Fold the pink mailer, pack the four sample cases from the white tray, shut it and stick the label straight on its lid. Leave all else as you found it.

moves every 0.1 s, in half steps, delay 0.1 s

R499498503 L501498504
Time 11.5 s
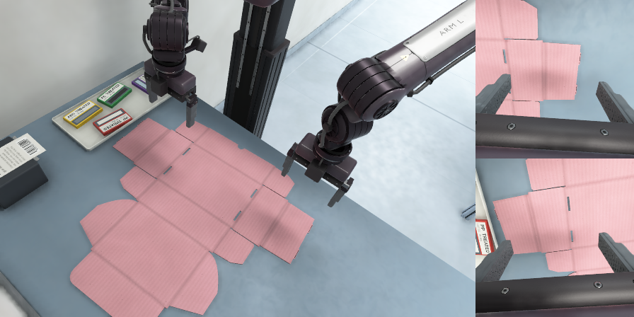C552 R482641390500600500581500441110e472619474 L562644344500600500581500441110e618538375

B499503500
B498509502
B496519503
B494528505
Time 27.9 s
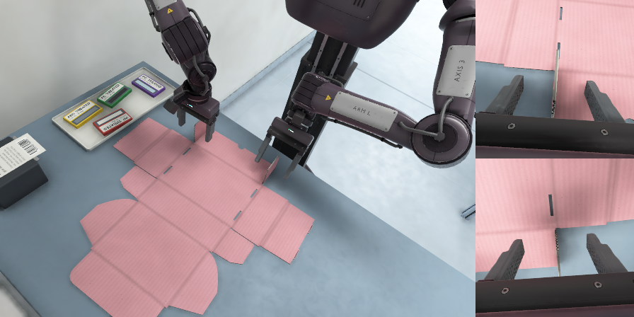C552 R496666398500600500416500554080e457573455 L549669373462572442416500554071e612597346

L503498501500500500460
L503498501500500500460
L503498501500500500460
hold
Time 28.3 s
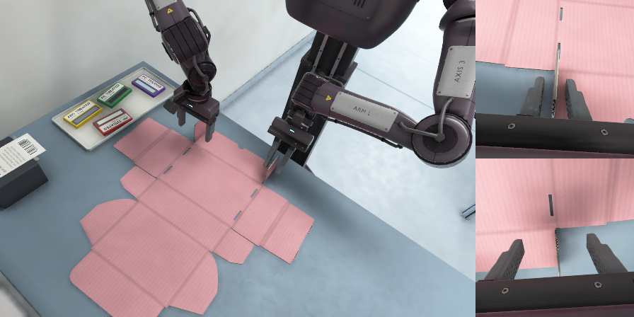C552 R496666398500600500416500554080e457573455 L549669373462572441416500554019e613598346

hold
hold
R479496471 L499496498512500493500
R455496442 L496492495524500485500
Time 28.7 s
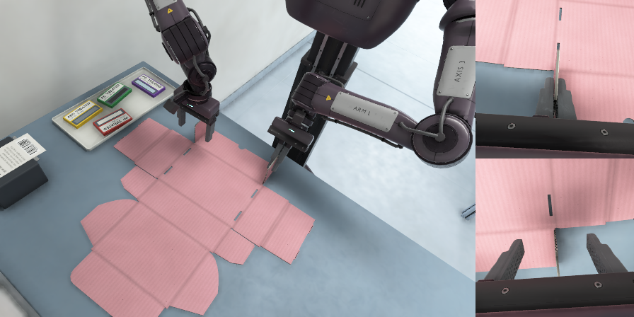C552 R496666397500600500416500554080e457573455 L549669373463573442416500554002e613598346

R449496429 L491490488533500479500e553518511
R450496433 L493490486538500476500e533522516
R457498446 L495494487536500476500e481476483
R462502461 L496496489530500478500e458444460
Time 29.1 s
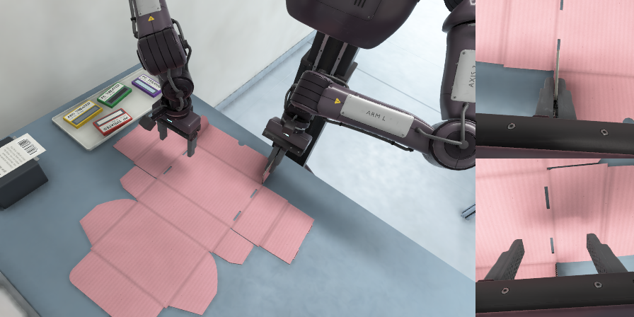C552 R484665382500600500416500554080e458572447 L547667370475590463416499555003e621600347

R464504466497500499500 L496496489529500479500e467444463
R458506460 L496498489534498477500e472446470
R447514453497500499500 L493500486541498472500e466438470
R440520452497500497500 L491502482546500468500e455436476
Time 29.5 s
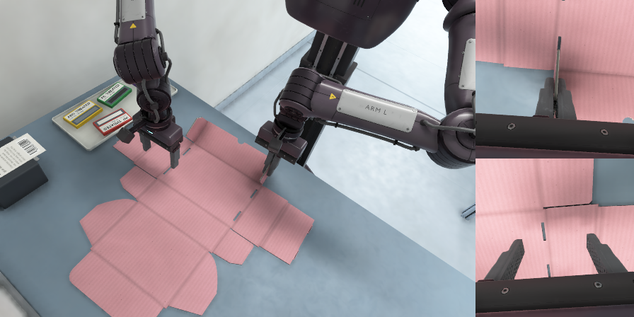C552 R475667373501600499416502554080e460572442 L545666368491599486416500554003e614589340

R435524451496500495500 L491504480546500468500e446440486
R452518467 L491508480544500469500e434448499
R481506488 L491512482544500469500e416456514
L494514483541498472500e408468529
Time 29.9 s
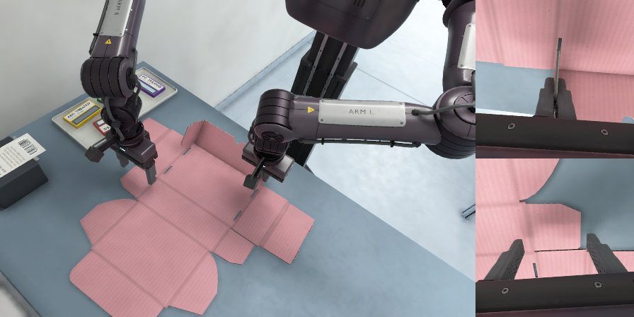C552 R463672364504600498416505554080e463573434 L542666364515596523416500555002e602575336

L496514484534498477500e403482544
L496512489520500486500e422494543
hold
L501506496
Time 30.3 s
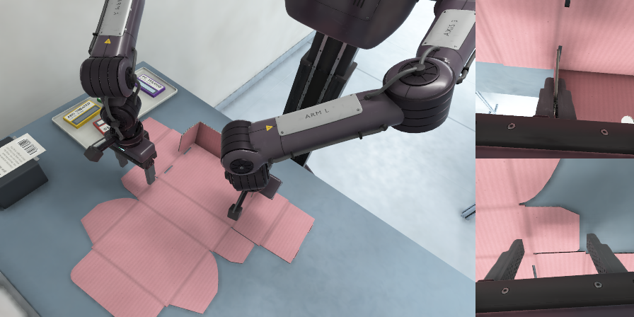C552 R463672364504600497416505554080e463573434 L541667361529584546416500554002e583570344

hold
L503506497496500501540
L503506497496500501540
L503506497498500501540
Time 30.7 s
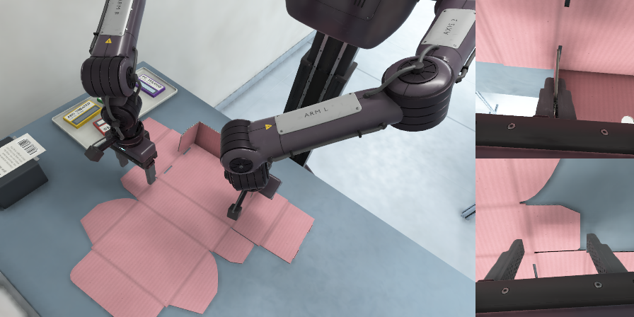C552 R463671364504600497416505554080e463573434 L541667361529584545416500554002e583570344

L503506497498500501540
L504502501498500501540
R503496501 L504500501498500501540
L504498501498500501537
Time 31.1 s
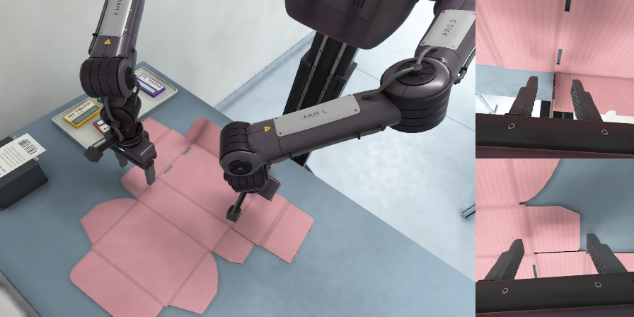C552 R463672364504600497416505554080e463573434 L540668361529585545416500554042e583570344

hold
hold
L504500501
hold
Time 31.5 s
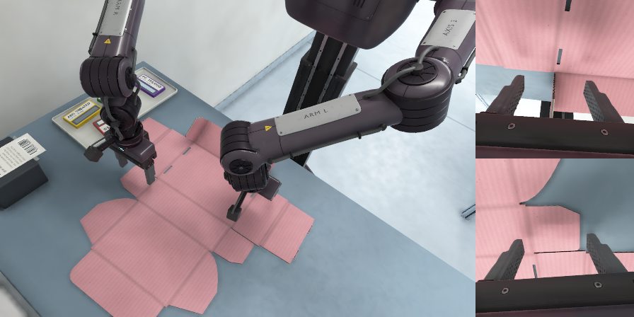C552 R463671364504600497416505554080e463573434 L540668360528585544416500554080e583570344

L492494471488500509500e499480492
L469488422468500522500e510446475
L458488392458500530500e519446472
L460498385458500530500e527474480
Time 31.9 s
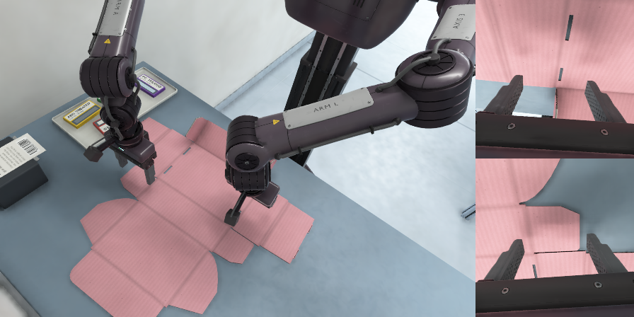C552 R463671364504600497416505554080e463573434 L536667349519593530416500554080e585564341

L464514383462500531500e526502484
L472528387469500531500e528514488
L483526419478498523500e519514493
L495512463
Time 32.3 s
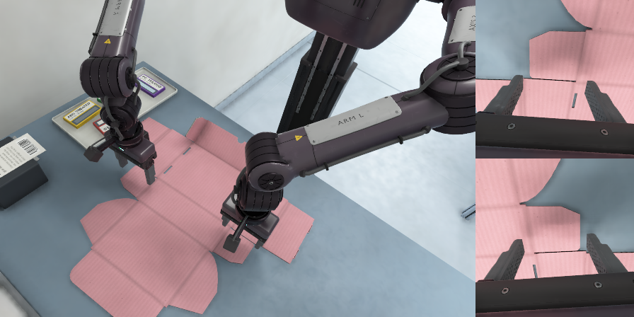C552 R463671364504600497416505554080e463573434 L528671324498600505416496554080e591562337

L502502495497500503500
L503498503
hold
R503508501499500498500 L499510504
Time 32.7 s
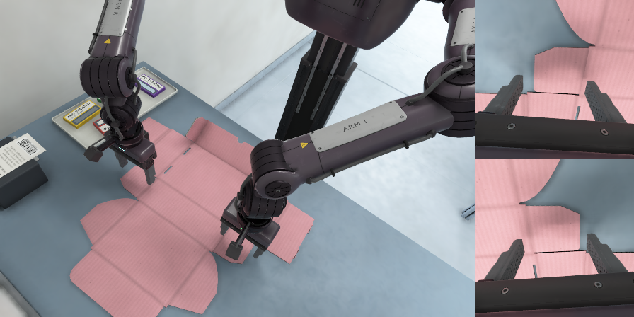C552 R463671364504600497416505554080e463573434 L528671322495600502416495554080e593562336

R503524501 L493526509500502500500
R503530501 L493528509
R503522503 L498520505
R503512503 L503512501
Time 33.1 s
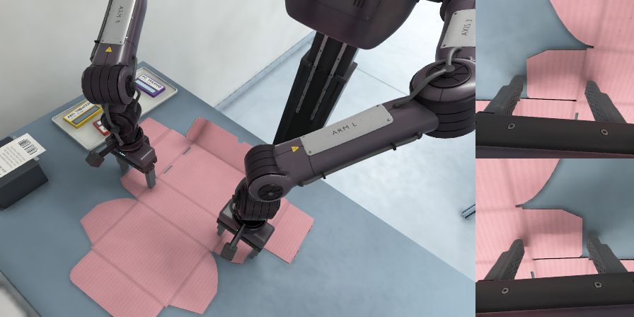C552 R463677364505600497416506554080e464575433 L526676323496600503417495555080e590566338

R503508501 L505510502
R503504501
L503504501
hold
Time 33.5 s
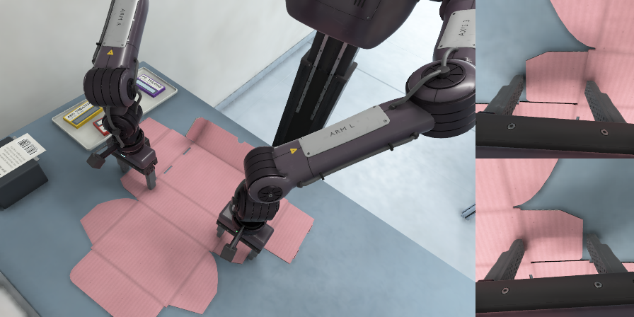C552 R463678364504600497416505554080e465576433 L526678323495600502417495555079e590567339

hold
R506500500 L499500504
R509498497 L498498505
R511496496 L495496508
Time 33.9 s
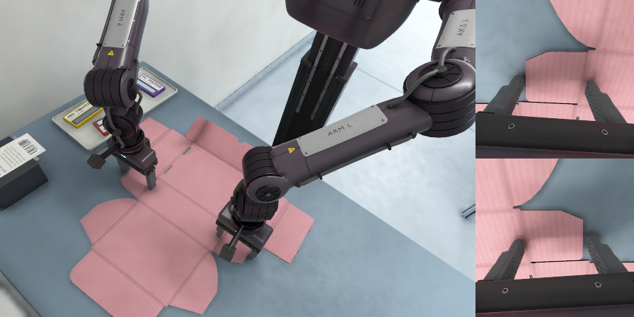C552 R463678364504600498416505554080e465576433 L526678323496600502416496555080e589567339

R511496496 L495496508
hold
hold
R508494499501500504500 L499496504499500496500
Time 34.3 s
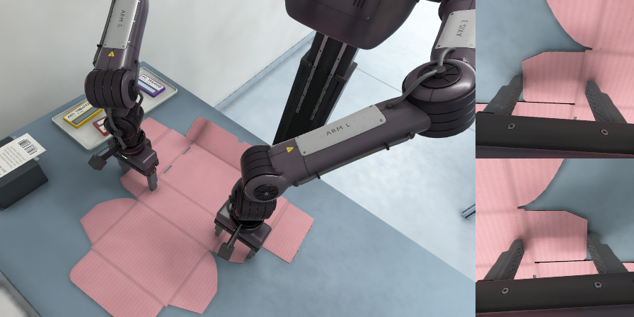C552 R464678364504600498416505554081e465576432 L525678323496600502416496555080e589567339

R508492499505500509500 L499492504495500491500
R508488497509500512500 L498488505492500490500
R508484497509500512500 L498484505491500488500
R511478494505500507500 L496480506
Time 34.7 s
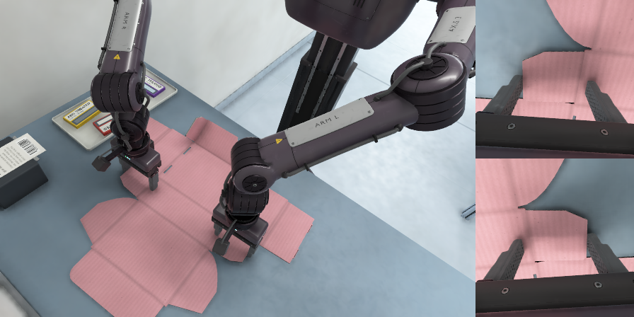C552 R464676364497600503416496555081e466575430 L525676323503600498416504555081e585566342

R511476496 L495476508
R515474495 L493474509
R516474492 L491474510
R516474492 L491476510
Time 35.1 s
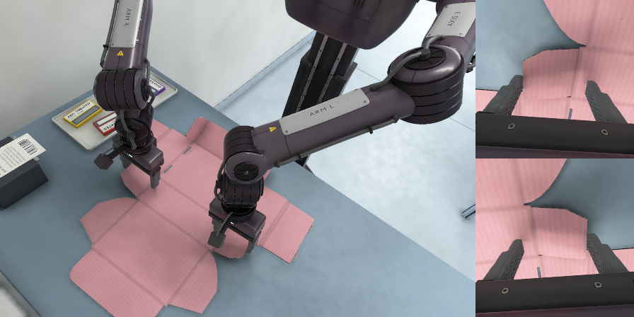C552 R465672363494600504417493555081e466574428 L524671324506600496416507554081e582564343

R516478492 L491478510
R508482497497500497500 L498482505501500504500
R499486503494500494500 L506488500505500507500
R487506511491500488500 L520506491509500512500
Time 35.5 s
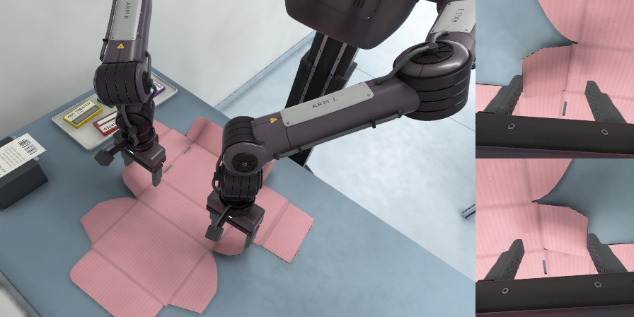C552 R466668362496600503416495555080e466572428 L522668325504600497416505555080e583561342

R480528516491500486500 L527528486509500514500
R487542511491500488500 L520544491509500512500
R499544503495500491500 L508544497506500511500
R506526500 L499526503
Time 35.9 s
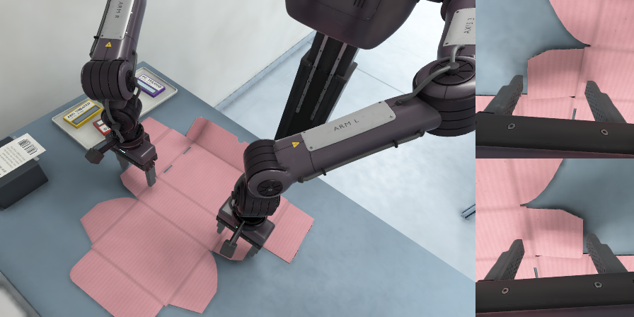C552 R463675364505600497417506555080e464574434 L526675323496600503416494555080e590564338

R511504496497500499500 L496506506
L496498508
R505498502
hold
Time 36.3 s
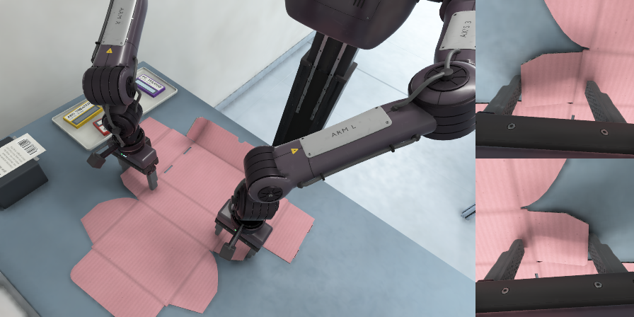C552 R464677363506600496417508555080e464576434 L525677324494600504416493554080e591567338

hold
R504496499 L501496502
R506490498 L499490503
R509478497499500498500 L496478506501500502500
R513468495499500496500 L493468509503500503500
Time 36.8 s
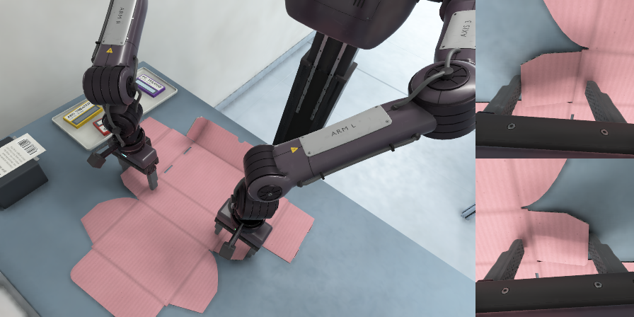C552 R464676363506600496417507555080e464576434 L525676324494600503416493554080e590566338

R520460491496500495500 L488460513505500507500
R525456487493500492500 L482456515505500509500
R532456482491500488500 L473458520509500512500
R539460477491498486500 L468462524510500516500
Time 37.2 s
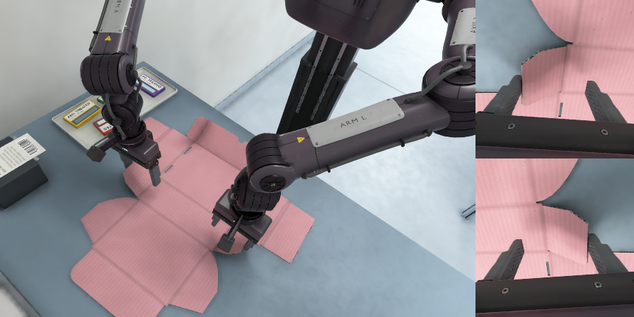C552 R467668361510599493417512555080e462573436 L522668326490599506417488554080e593562336

R545470473489498483500 L462470529511502517500
R547480472489500481500 L460482531513500519500
R544492473489500481500 L462494529513500519500
R539502477487500481500 L467502525513500519500
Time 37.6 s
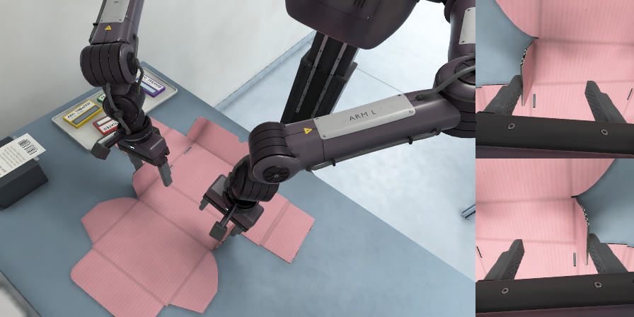C552 R476662356522596486419526553080e462573437 L513662332478596514419474553080e595562335

R532512482488500483500 L471512521511500519500
R527520486490500484500 L479520518511500517500
R521524488490500484500 L486526514509500514500
R514528493491500488500 L492528507507500512500
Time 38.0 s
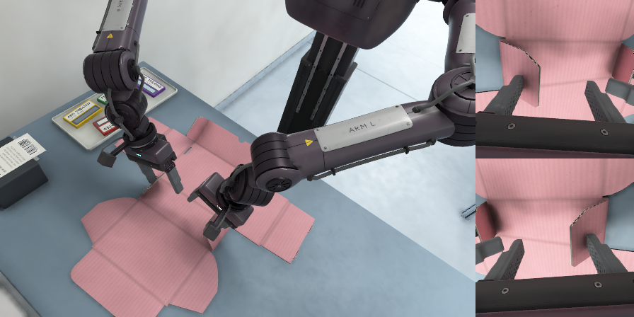C552 R483664351535591478424541550080e463577437 L506664336465591523424458550080e597567336

R506524500495500491500 L498524505505500509500
R501518502496500495500 L503518501504500505500
R499514504 L504512501
R499512504 L506510500
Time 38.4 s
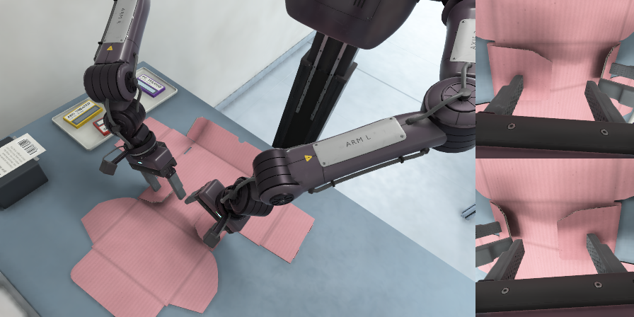C552 R485669350541587474427549547079e465580437 L504669337460587527427452548079e597572337

L506506500
hold
hold
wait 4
R480482516512500517500 L523484487490500484500
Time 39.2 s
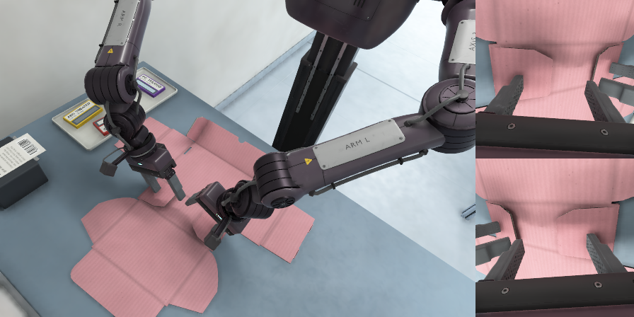C552 R484671350541587473427549547079e465581437 L505671337459587527427451548079e597573337

R458466532527500533500e492456473 L544466475480500469500e475446494
R456474531533498533500 L548466474474500465500
R462496531540496528500 L548480480474500463500
R469512526544496522500e557476392 L546494485476500464500
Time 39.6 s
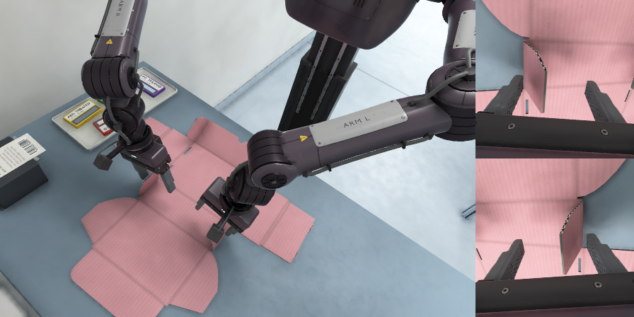C552 R476667356523597492419523554080e464575433 L513666332479597513419476553080e594564336

R474516522542496517500e576478381 L542500487477500466500
R483506511528498511500 L529500492485500478500
hold
R502494506
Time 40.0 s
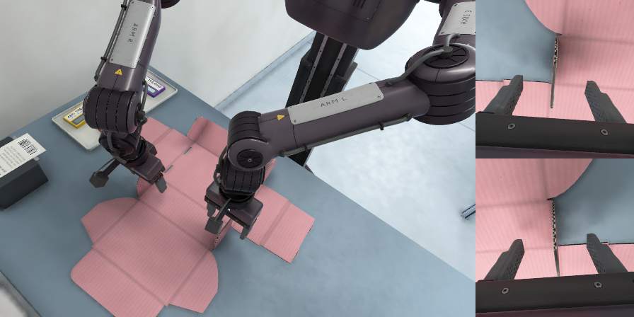C552 R471670359513598517417501555080e476571413 L520666329499600501416499555080e586560340

hold
hold
hold
hold
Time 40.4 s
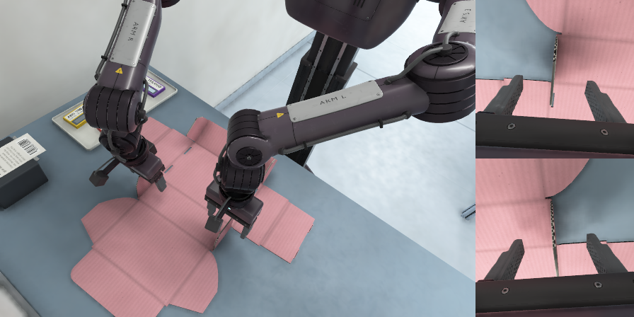C552 R471670359512598517417501555080e476570413 L520666330499600500417499555080e585560340

hold
hold
R504498505
hold
hold
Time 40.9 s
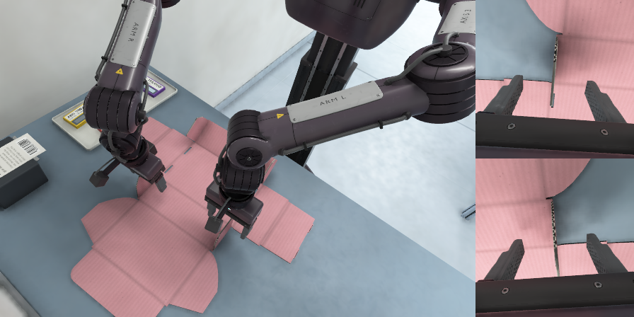C552 R471670359512598517416501555080e476570413 L520666330499600500417499555080e585560340

R508498504500500500460 L503498501500500500460
R510496503500500500460 L503498501500500500460
R508496504501500502460 L503498503500500500460
R503498503501500502460
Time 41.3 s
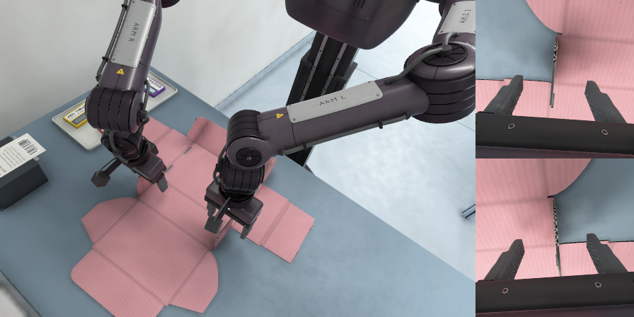C552 R472670359512598517417501555075e476570413 L520666330500600500417499555080e585560340

R503498503500500500460 L503498501498500501460
R503498503500500500460
R503498503500500500460
hold
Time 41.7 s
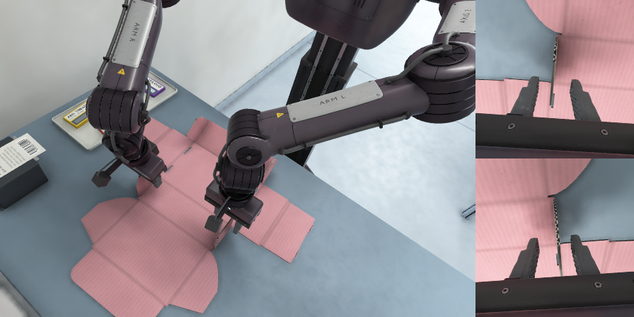C552 R472670359512598517417500555036e476570413 L520666330499600500417500555039e585560340

hold
hold
hold
hold
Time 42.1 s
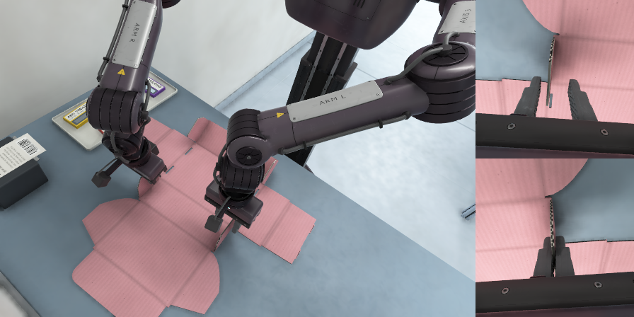C552 R472670359512598518417500555002e476570413 L520666330499600500417500555035e585560340

hold
R502496506
hold
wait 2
R505496507490500508500 L506502506502500499500
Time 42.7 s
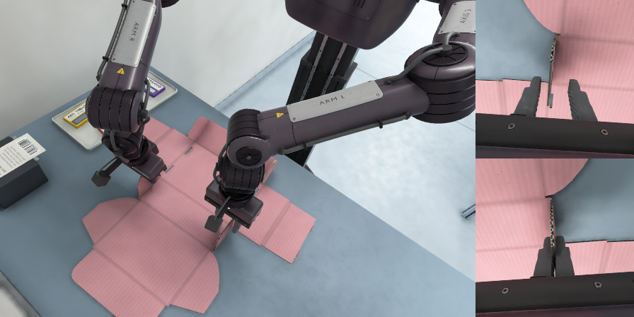C552 R472670360512598517417500555002e476570413 L520666330499600500417500555035e585560340

R508494510478500515500 L510504509
R509490514467500521500 L511504513501500497500
R510490516460500525500 L511504513
R512490517455500529500 L510504511502500499500
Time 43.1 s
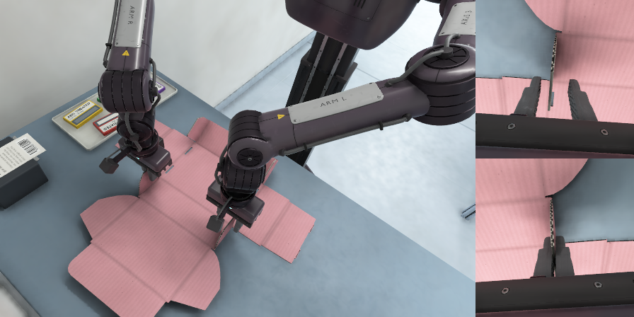C552 R473669361502600503416500555002e466569427 L521667331500600501417500555035e586561340

R514492516453500530500 L512504509504500499500
R514496514453498530500 L512506509
R514498514453498530500 L512506509502500499500
R514498514457500528500 L510506509502500499500
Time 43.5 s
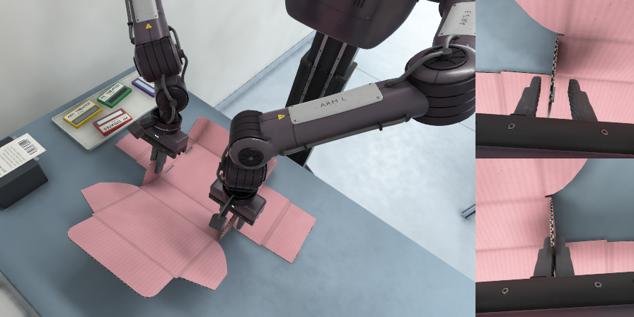C552 R475667365481593470416501555002e458569447 L523668334502600503417500555035e586562340

R512500515464502524500 L510504509504500499500
R507500512475502518500 L509502507
L505500502
hold
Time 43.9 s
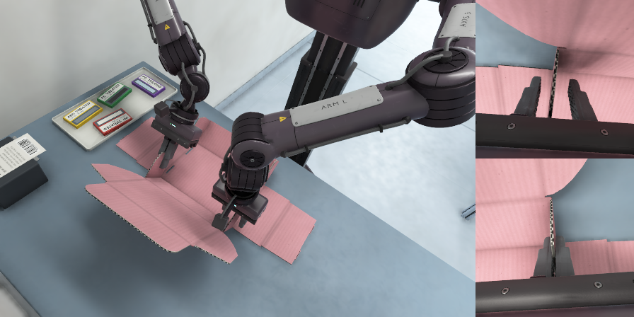C552 R477667368466578447417501555002e457571458 L524669335502600505417499555035e587562339

hold
hold
hold
hold
R499500498
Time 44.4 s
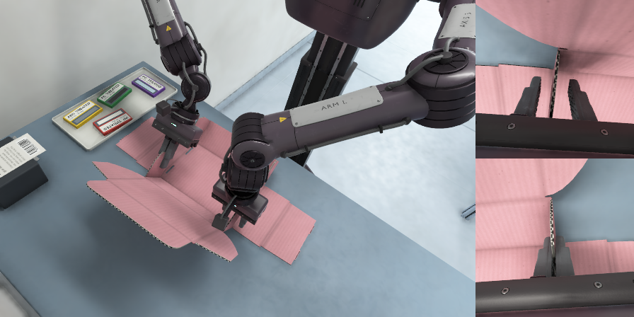C552 R477667368465577447417501555002e457571458 L524669335502600505417499555035e587562339

hold
hold
L503498501500500500466
hold
hold
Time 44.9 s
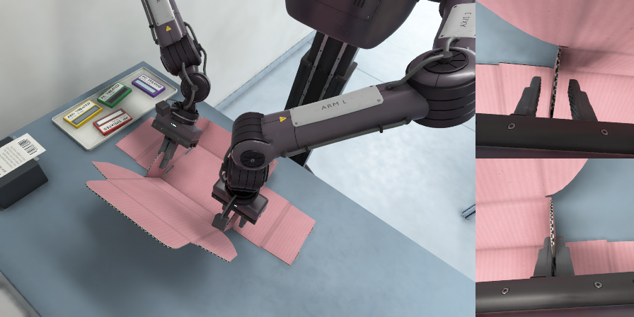C552 R477667367465577447417501555002e457571458 L524669335503600505417500555035e587562340

hold
hold
L503500501
hold
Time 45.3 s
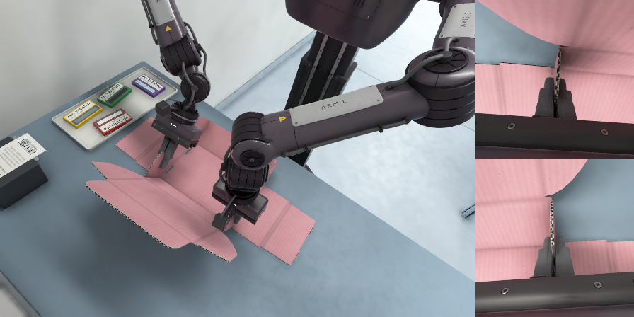C552 R477667367465577447417500555002e457571458 L524669335503600504417500555003e587562340

hold
R502500499498500501533
hold
hold
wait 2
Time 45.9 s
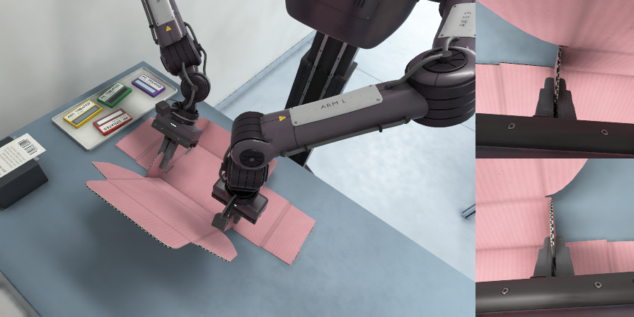C552 R476667367465577447417501555009e457571458 L524669335503600504417500555003e586562340

hold
hold
hold
R506488506
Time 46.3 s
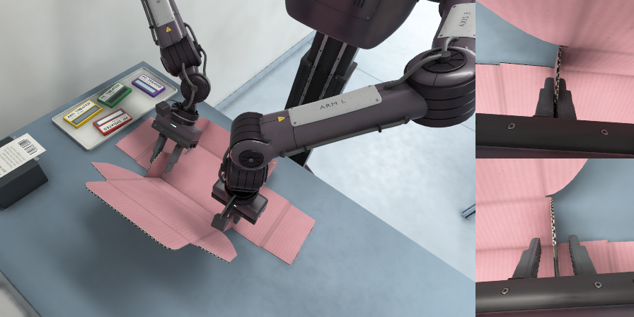C552 R476667367465577446417501555035e457571458 L524669335503600505417500555003e586562340

R522456530
R541428553499502496500
R554430559491510482500
R562444554484518468500
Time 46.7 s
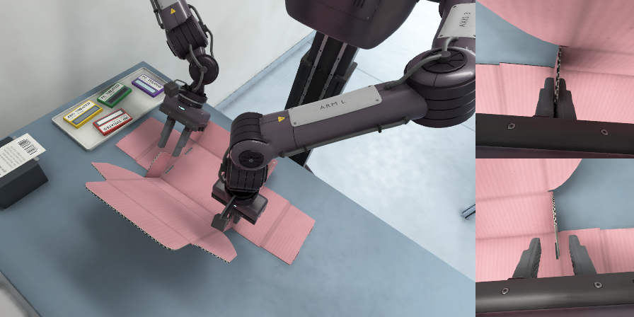C552 R482657375467577446418504556035e455568465 L524669335503600505417500555003e586562340

R563462545479522461500
R563478539477524455500 L503500501497500503500
R562484535477526453500 L505502502488500509500
R561482533477526453500 L506502504480500514500
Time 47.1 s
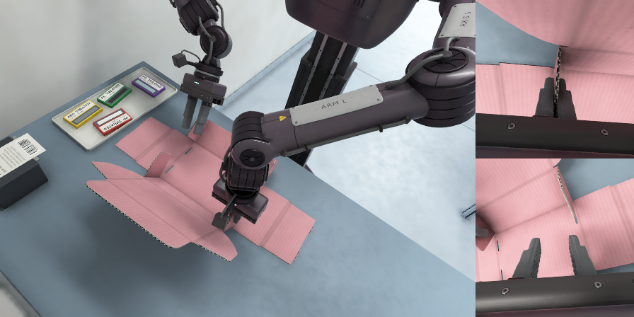C552 R496649385481576438436538566035e457564480 L524669336502600503417500555003e587562339

R559484534477526455500 L506502506476500517500
R555490535477526455500 L506502506480500514500
R548506538477526453500 L504500505488500509500
R537522542477526453500
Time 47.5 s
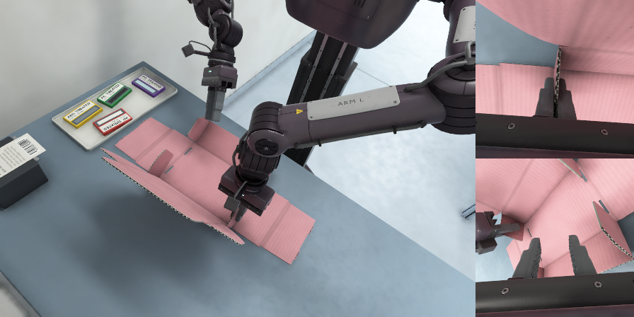C552 R508647393494569428469567567035e459564489 L525670337492599488417500555003e593561336

R525542546477526455500
R522556547477526455500
R521564546475526454500
R520566531478524457500
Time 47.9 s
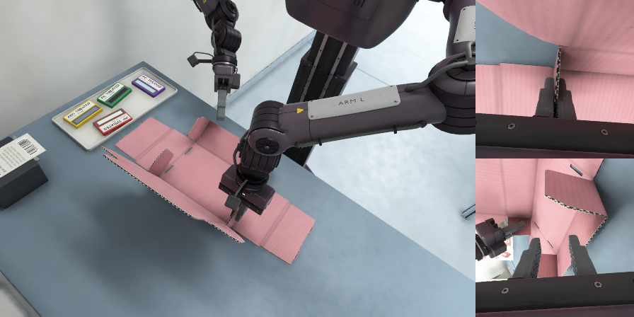C552 R513657403501557418509582556035e461570490 L525670337492599488417500555003e593561336

R515566482485516471500
R509560442493508486500
R504534454
R503510486
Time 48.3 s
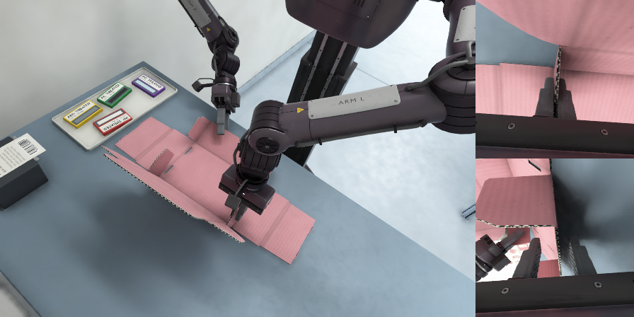C552 R516671398503547412531583546035e465586482 L525670337492599488417500555003e593561336

hold
R501498504500500500500
L503500501
hold
